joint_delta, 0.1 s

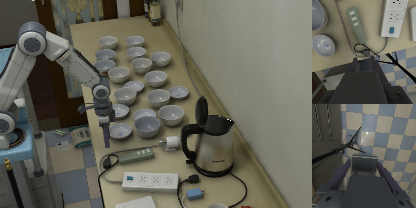R joints -36 23 108 0 49 36, 607 52 178, 0 0 -100, 0 -100 0, 80. L joints 86 24 121 0 35 -6, 302 544 122, 0 0 -100, 98 -18 0, 40. Torso joints 759. Camera 1640 454 1199, -80 17 -57, 24 97 -4

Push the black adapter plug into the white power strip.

L492520521501460793500
